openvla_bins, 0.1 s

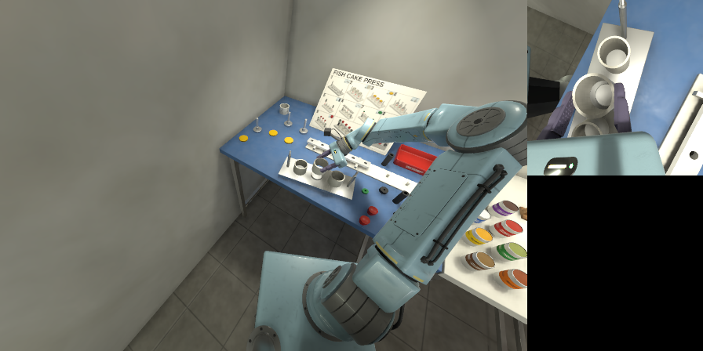R 237 -71 734, -72 43 55, -2 -80 60, 56. Camera 637, 0 -61 -79

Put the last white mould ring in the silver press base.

128 129 129 128 128 128 164
